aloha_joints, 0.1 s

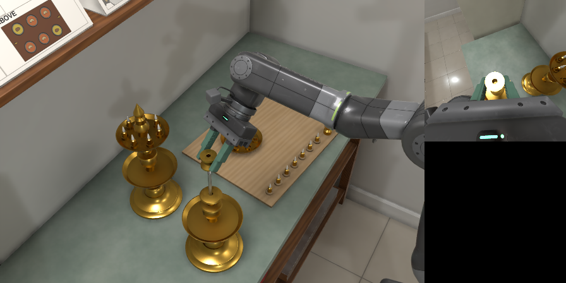R joints 17 26 61 38 82 -75, 609 -76 1158, 35 54 -77, 84 -54 0, 37. Torso joints 411. Base. Camera 346 550 1912, 26 -65 -72, -94 -34 -4
[0.293, 0.450, 1.065, 0.671, 1.435, -1.316, 0.33, 0.411, 0.000, 0.000, 0.000]

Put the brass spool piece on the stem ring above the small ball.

[0.293, 0.456, 1.092, 0.675, 1.409, -1.337, 0.24, 0.411, 0.000, 0.000, 0.000]
